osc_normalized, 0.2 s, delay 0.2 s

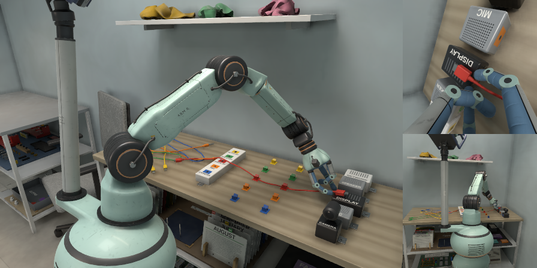R 464 -442 61, -9 -65 -76, 11 75 -65, 28, tips 0 28 102, 17 7 146, -18 9 144. Base. Camera -478 -604 622, 73 57 -37, 60 -80 -3

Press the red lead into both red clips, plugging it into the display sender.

[0.001, 0.011, 0.017, -0.140, 0.018, 0.036, 0.62, 0.000, 0.000, 0.000, -0.005, 0.006, 0.006, 0.044, -0.012, 0.003, 0.000, 0.000, 0.000]
